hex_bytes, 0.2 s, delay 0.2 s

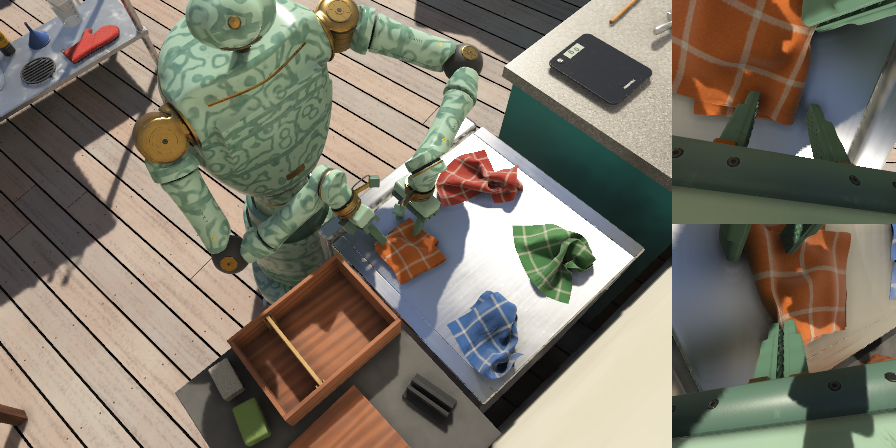R -10 1146 583, 53 80 -28, 51 -57 -64, 3. L 62 1156 630, -17 98 -13, -64 -1 77, 49. Base. Camera 1177, -9 87 48, 99 10 0

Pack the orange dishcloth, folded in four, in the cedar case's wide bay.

800800800800800800FBA8008008008008008009E3800800800
